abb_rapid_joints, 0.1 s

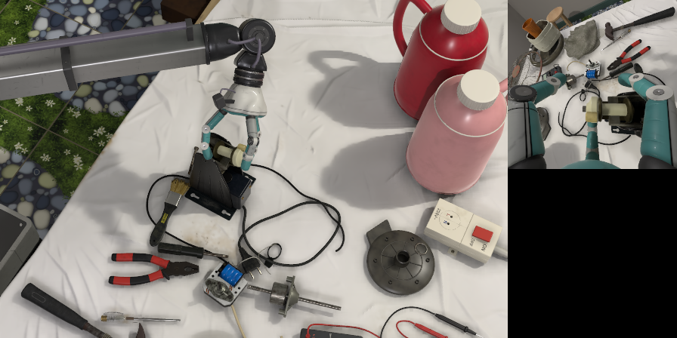R joints 51 238 238 -51 -108 -109, 432 -770 228, -77 -22 -59, 33 66 -67, 88, tips 0 -51 147, 44 26 147, -46 26 147. Torso joints 515. Camera -263 -1140 1742, 41 19 -89, 46 -89 2
MoveAbsJ [51.4,238.5,238.5,-51.3,-108.2,-109.3], vmax, fine, tool0;
g_MoveTo 87.6;
Set_thumb [0.0,-51.4,146.8];
Set_index [44.2,25.8,146.6];
Set_middle [-45.7,26.5,146.7];
Set_torso [514.8];

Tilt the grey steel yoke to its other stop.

MoveAbsJ [50.3,231.8,231.8,-54.2,-108.3,-101.4], vmax, fine, tool0;
g_MoveTo 86.7;
Set_thumb [0.0,-51.2,146.8];
Set_index [44.5,26.0,146.6];
Set_middle [-44.3,25.4,146.7];
Set_torso [513.1];
